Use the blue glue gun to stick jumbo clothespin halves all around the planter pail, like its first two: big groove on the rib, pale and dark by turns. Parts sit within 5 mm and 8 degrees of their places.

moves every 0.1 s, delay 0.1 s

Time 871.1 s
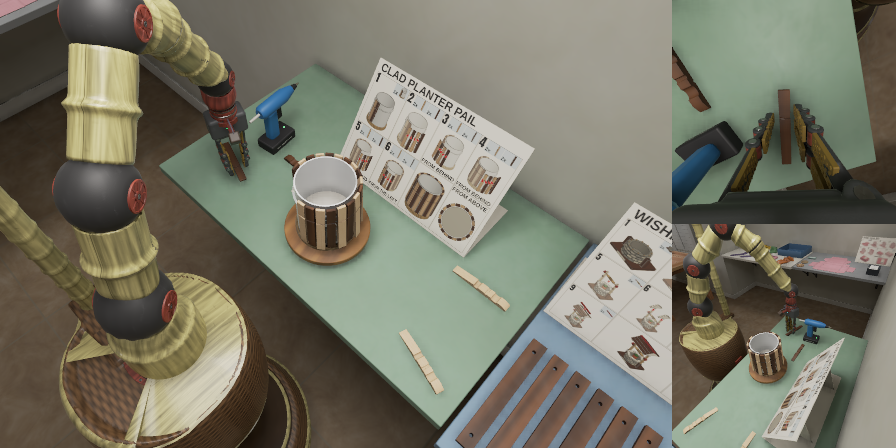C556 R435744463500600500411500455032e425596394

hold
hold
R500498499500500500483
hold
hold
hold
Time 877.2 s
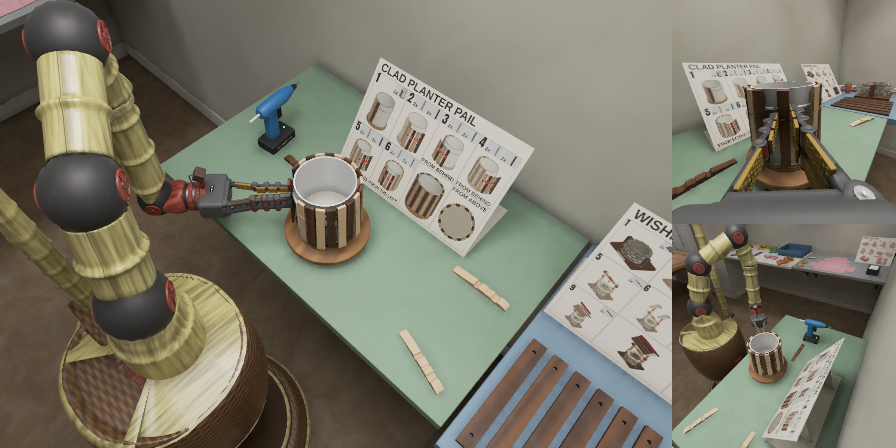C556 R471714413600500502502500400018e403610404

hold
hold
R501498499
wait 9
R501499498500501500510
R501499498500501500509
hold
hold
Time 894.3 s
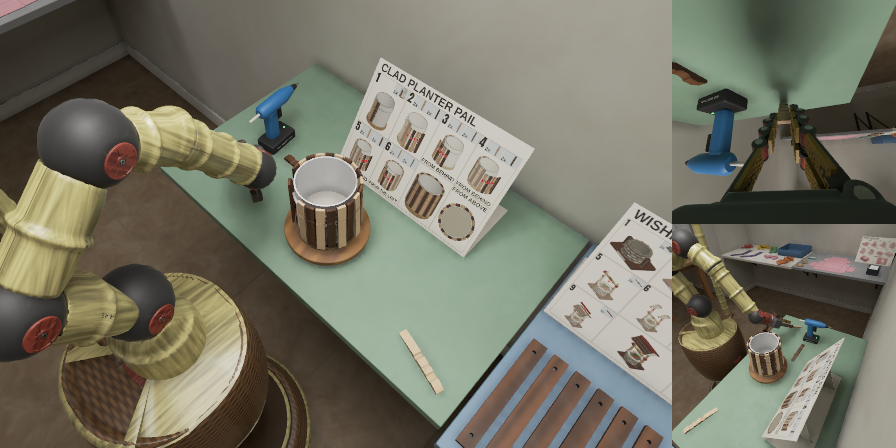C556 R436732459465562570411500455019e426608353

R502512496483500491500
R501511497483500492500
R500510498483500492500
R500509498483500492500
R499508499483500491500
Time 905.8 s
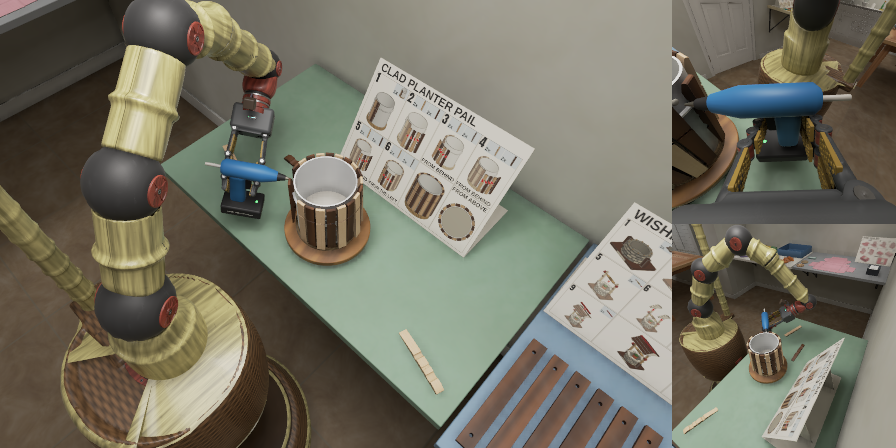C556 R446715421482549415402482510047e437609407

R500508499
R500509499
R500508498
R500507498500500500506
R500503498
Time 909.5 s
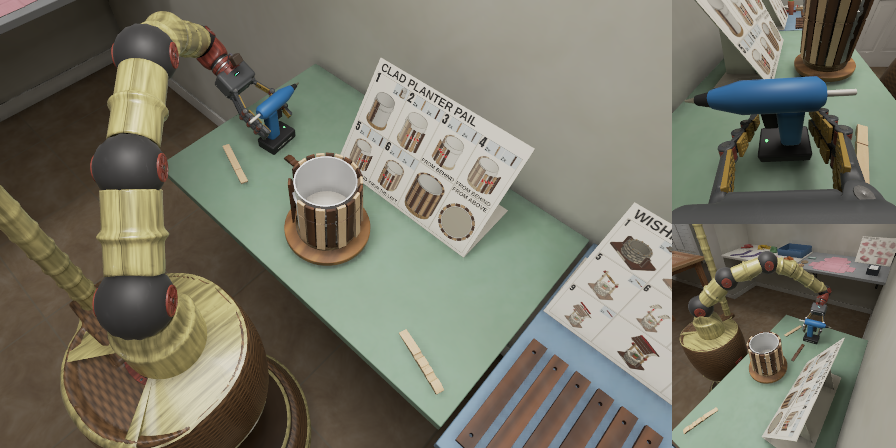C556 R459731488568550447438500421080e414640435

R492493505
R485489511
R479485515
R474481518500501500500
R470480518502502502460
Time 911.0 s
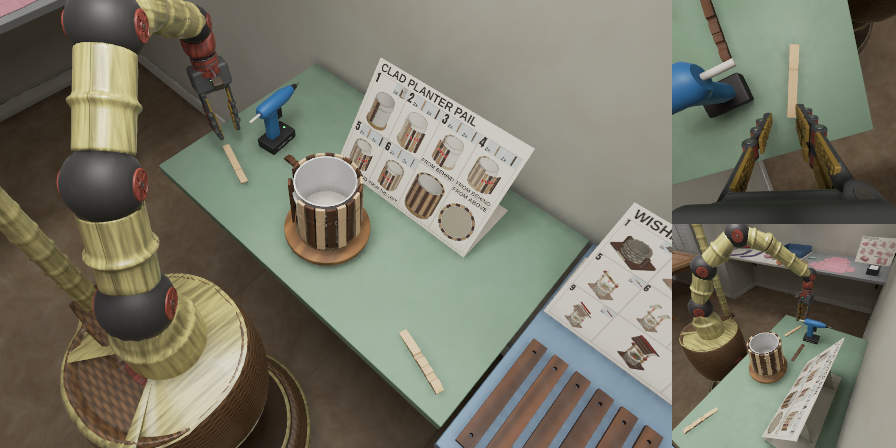C556 R427732482508599488414501450036e418605406

R497516493
R500509497501501502500
hold
hold
hold
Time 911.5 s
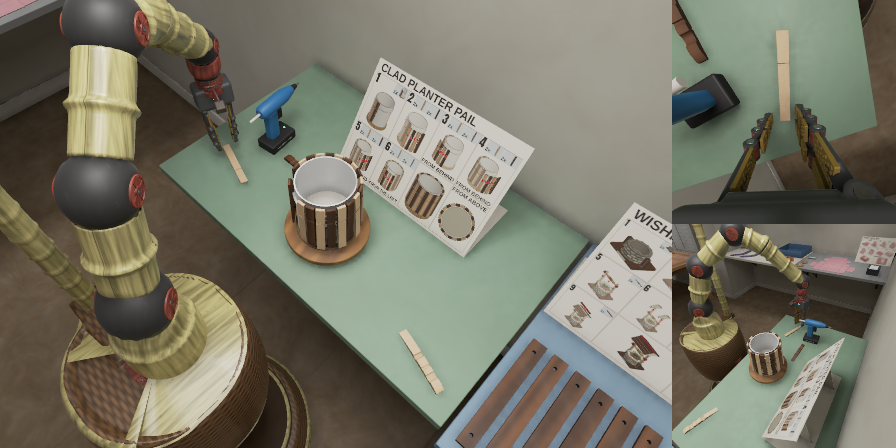C556 R426738481502600496411500454036e420603401

hold
hold
R500503499500500500496
R500507498
R500511498
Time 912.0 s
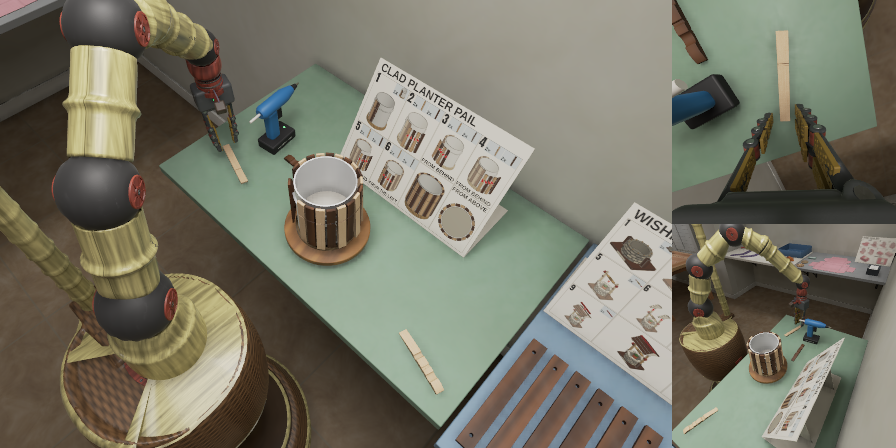C556 R426739480502600496411500454036e420603401

R500511498
R500509498
R500506498
R500502498
hold
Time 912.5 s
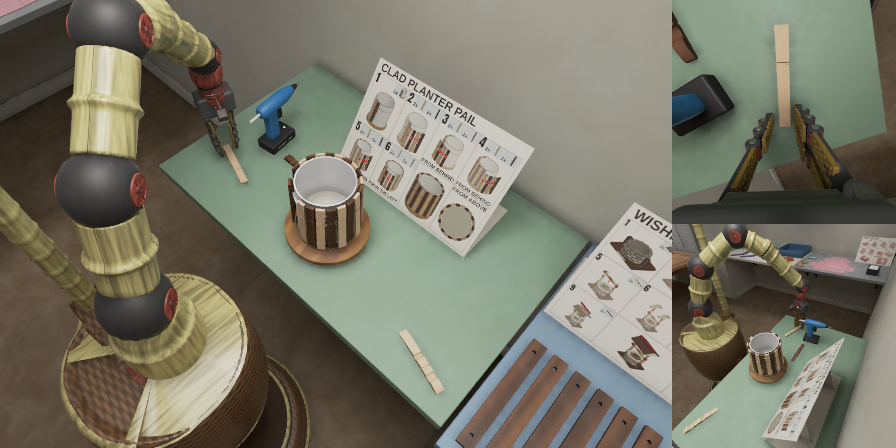C556 R426745480502600496411500454032e420605404

hold
R500498498501500500484
hold
R500498499500500500500
hold
hold
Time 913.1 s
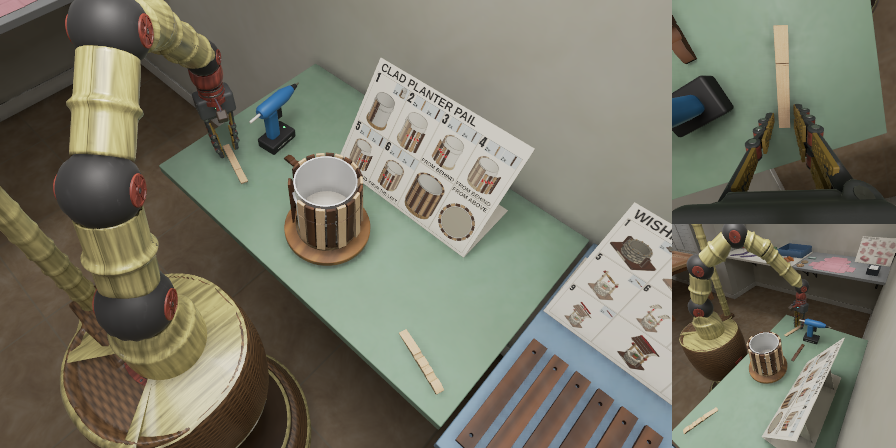C556 R426745480502600497411500454032e420605403

hold
hold
hold
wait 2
R501493498
R502486496499499499500
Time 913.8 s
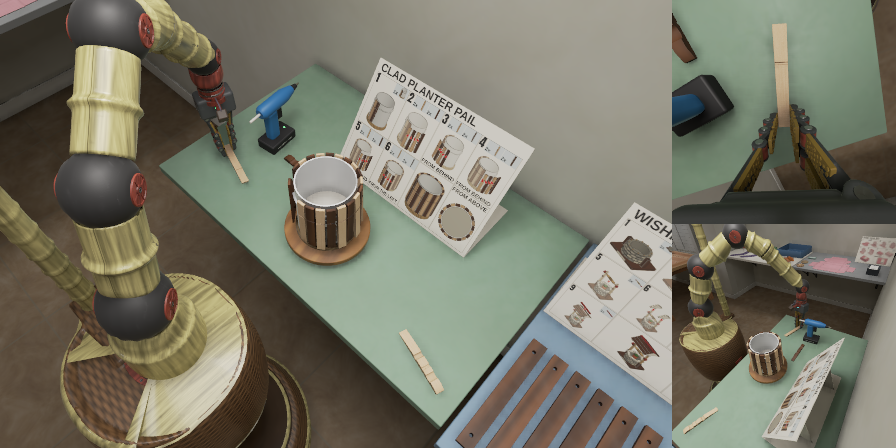C556 R426745480502600496411500454018e420605404

R506481489494496496500
R511481480488492493500
R518486469481488488500
R524492460476484483500
R527496455473482479500
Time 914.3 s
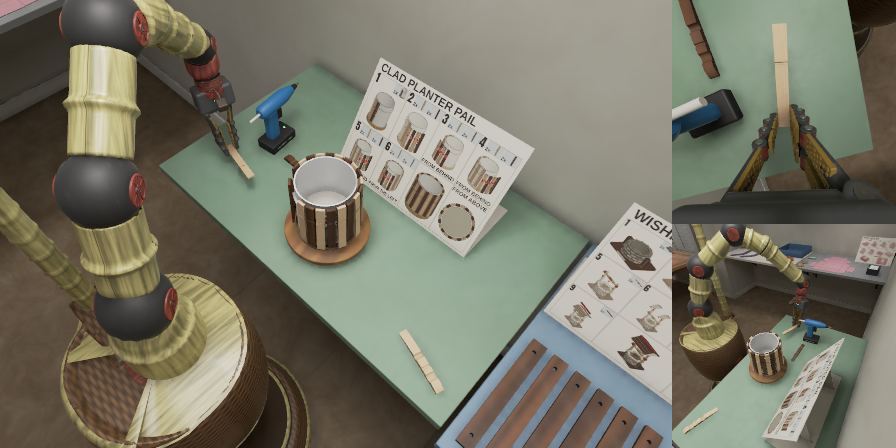C556 R429738474509598485415500447018e419604403

R528496455474482476500
R529495455476482474500
R529494455477481473500
R528494455479481471500
R528495456481481470500
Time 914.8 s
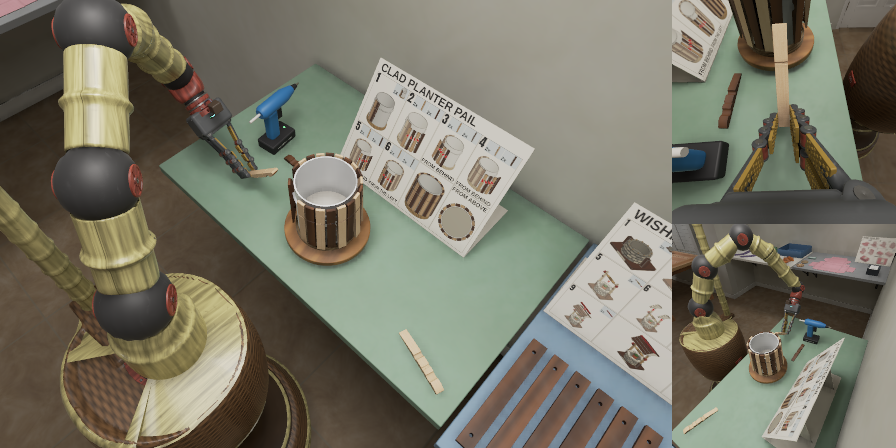C556 R445736449558568455439500421018e410611410

R528495456483481469500
R528495458485482469500
R527495462489484472500
R526496468492487477500
R522497478496491486500
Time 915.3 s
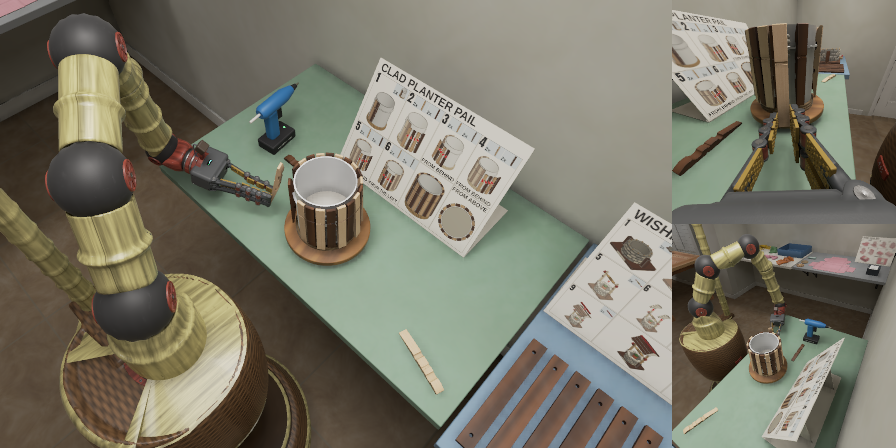C556 R459734428593515467467500406018e401624416

R516499488498496493500
R508499495
hold
R500498498
R500498498
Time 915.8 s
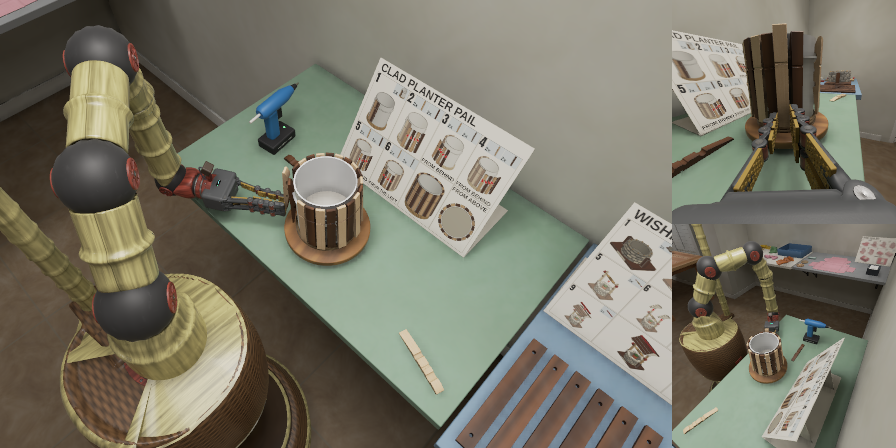C556 R466734422597501474474500403018e403630419

hold
hold
R502500498
R505501496500499500500
R506501495
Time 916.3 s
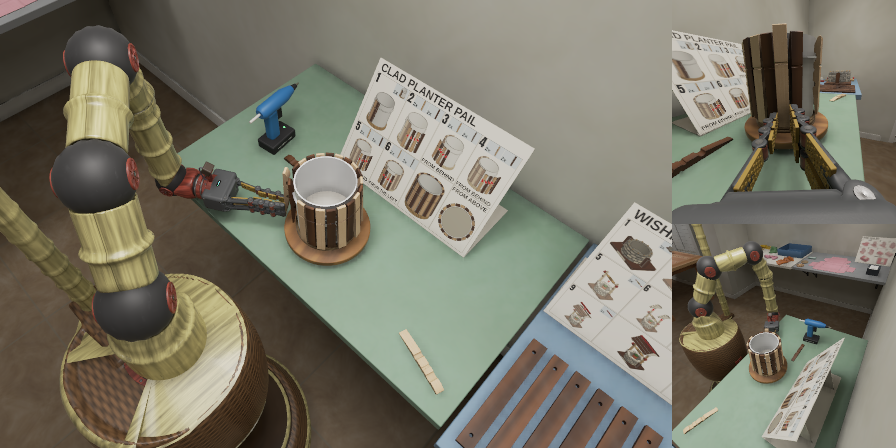C556 R467734422597501474474500403018e403630419

R505500496
R504500497
R503499498
R502499498
hold
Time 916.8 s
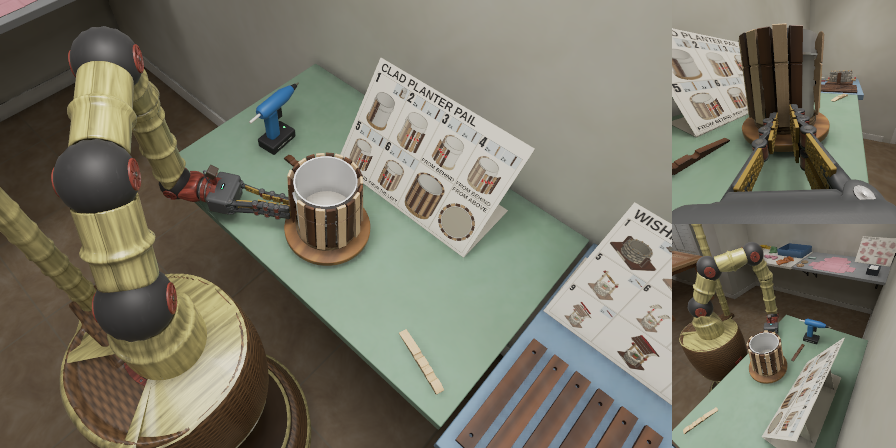C556 R469735421597501475475500403018e405631419

R501499498
hold
R502498499
R502498499
hold
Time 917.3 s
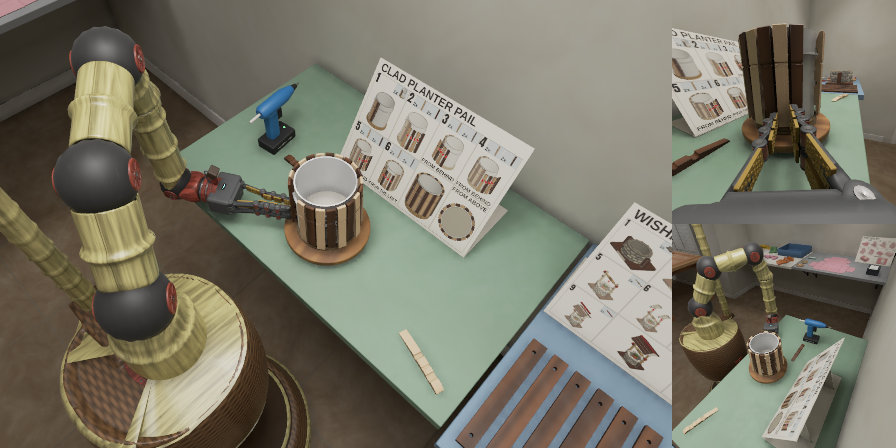C556 R470735421597501475475500403018e405631419

R501499498
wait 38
R500498498500500500509
hold
hold
hold
hold
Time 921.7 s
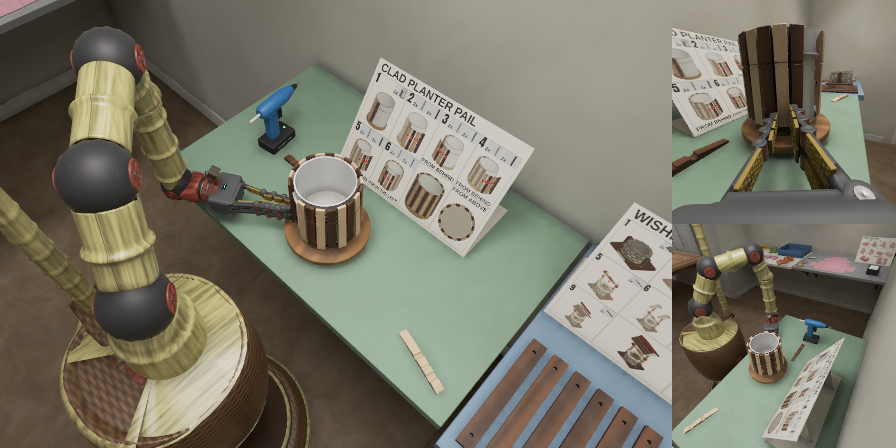C556 R470735420597501475475500403019e406631419

hold
R499499500
R497499500
R490498501
R481498503
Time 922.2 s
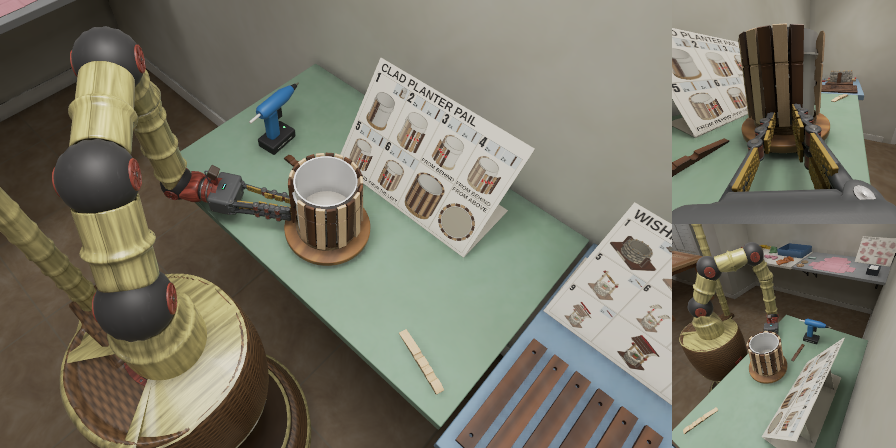C556 R470735421597501475475500403028e405631419

R476498505
R478498505
R485498503
hold
hold
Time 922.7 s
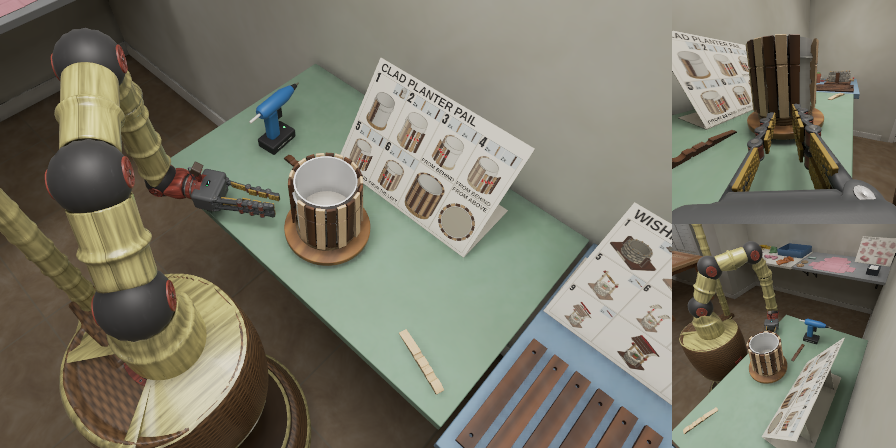C556 R460735423597501475475500403028e397631419

hold
hold
R499491494502503504472
R498481489503506510500
R498467481506511517500
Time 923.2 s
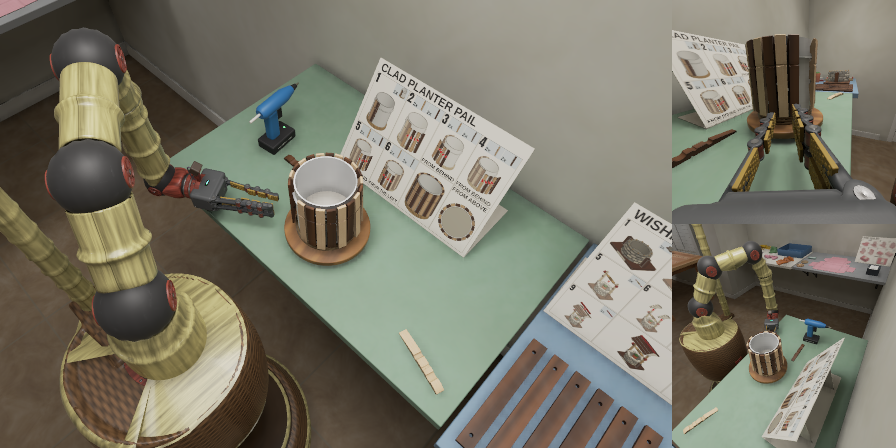C556 R459735423597502475475500403028e398630418

R497458474508515522500
R496452471511517525500
R495451470513518526500
R496451472516519527500
R499451474518521528500
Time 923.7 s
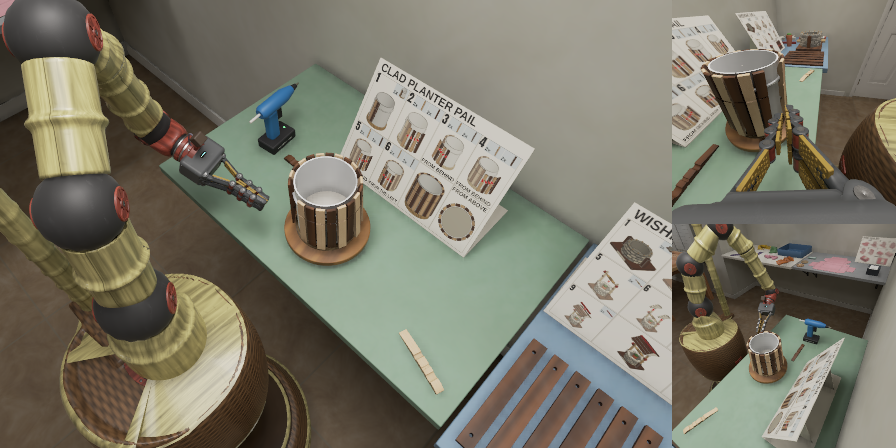C556 R458713410579544457452501413000e410595384

R507458480521522527500
R516471491523521525500
R522481499524521523500
R525486504525520521500
R527489506526519518500
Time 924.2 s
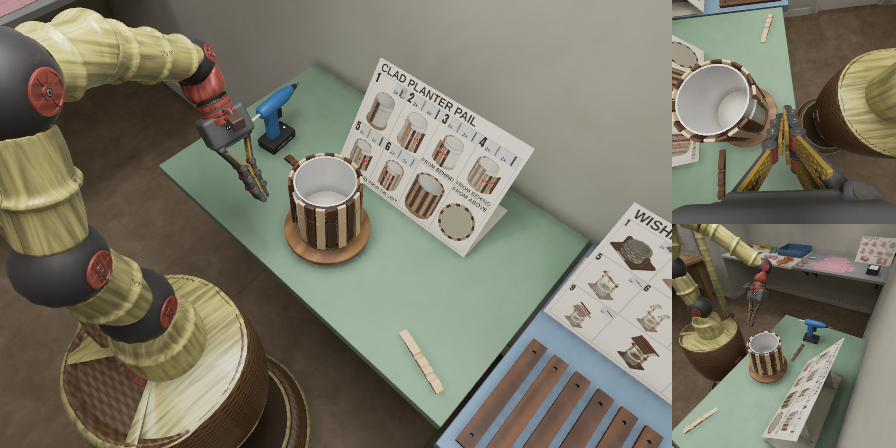C556 R463696403531588463423500436000e418580343

R526493506526518515500
R521501504522515511500
R515509504516512506500
R506516503508508502500
R500517503502506500500
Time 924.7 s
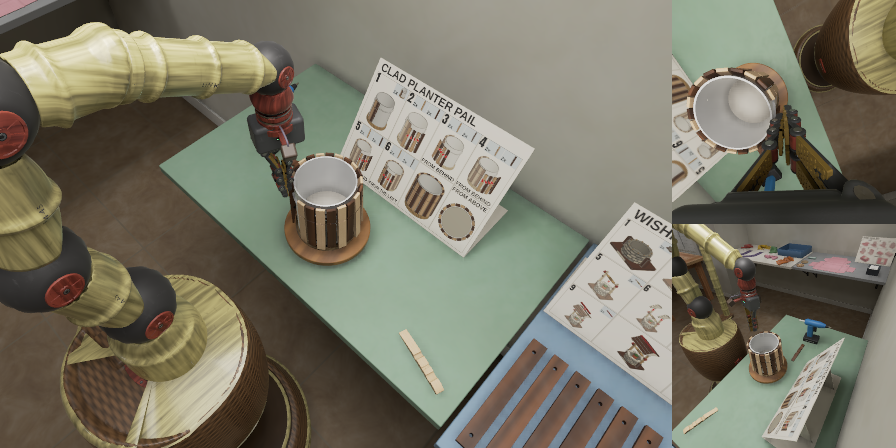C556 R475695407500600499407500462000e416579335

R497512503500506500500
R497504504500508499500
R498500505500509499500
R498499507500511500500
R498499509500514500500
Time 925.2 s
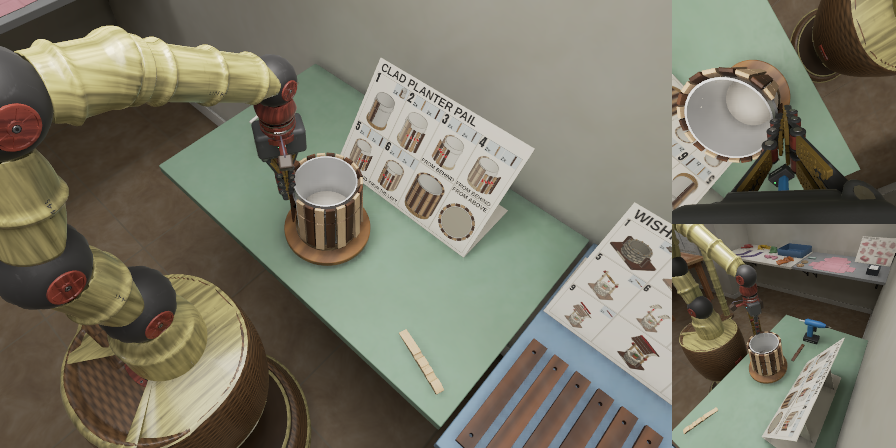C556 R475700409500600500404500473000e418579338

R499499511500516500500
R499499512500517500500
R500499512501518500500
R501499512501518500500
R502498510501516500500
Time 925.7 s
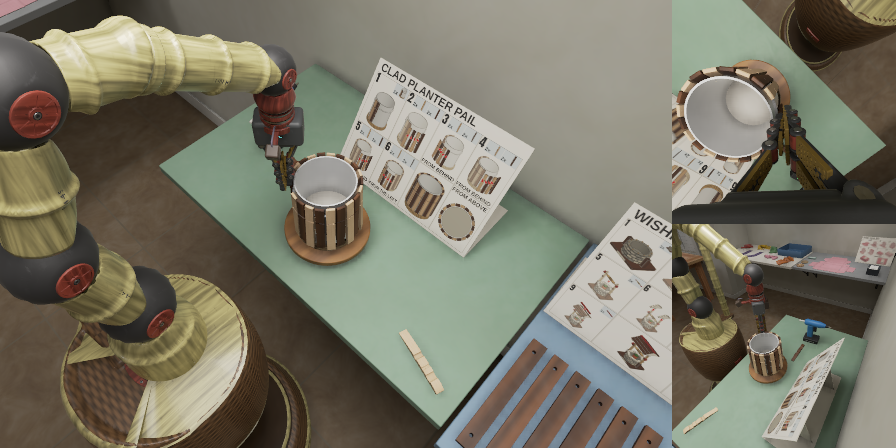C556 R474701416500600500400500504000e421580342

R502498509500513500500
R501498506500510500500
R501499503501507500500
R501498501
R500495498
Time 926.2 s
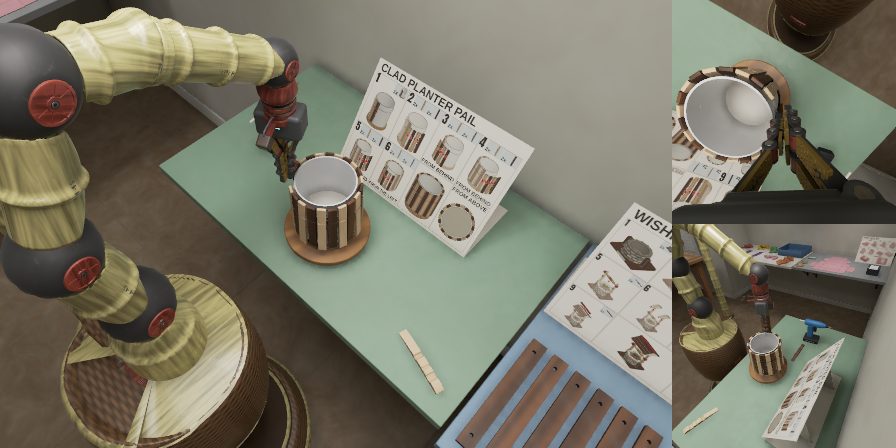C556 R475701420500600500403500525000e423580345

R500490497500500500500
R501481497
R505473500
R515467507
R526466513
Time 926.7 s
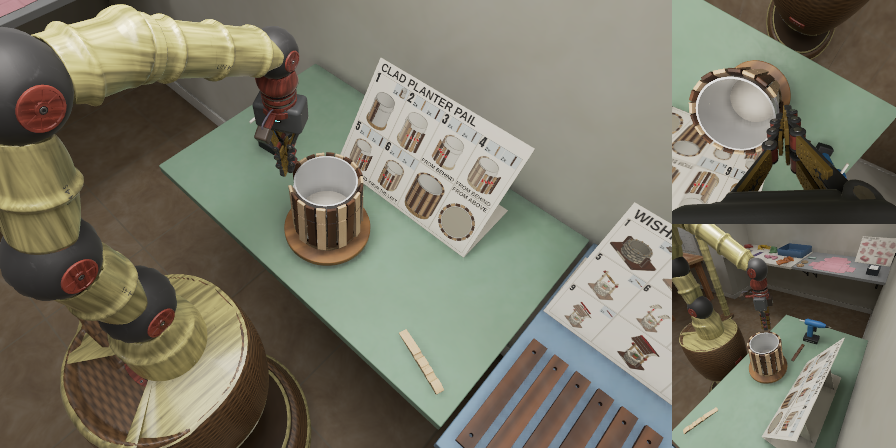C556 R476694420500600501404500527000e421579343

R536467520
R541470523
R541472523
R536475519
R526481513
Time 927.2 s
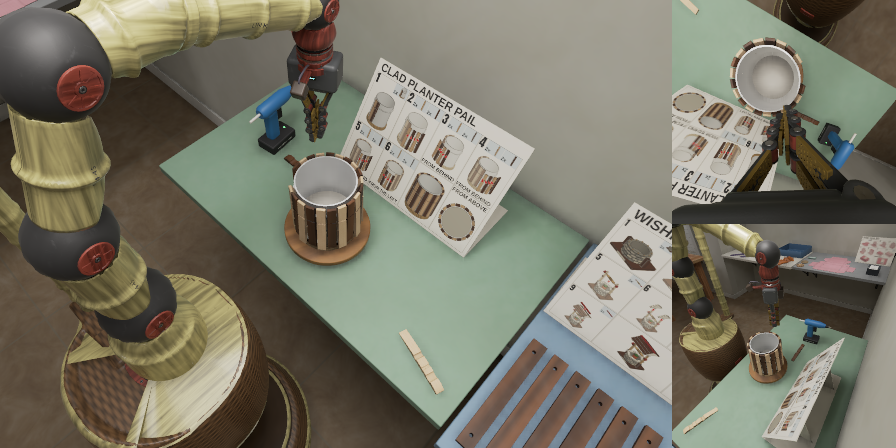C556 R493678431500600500404500527000e430580352

R516488507
R507494502
hold
hold
R504503491500505500540
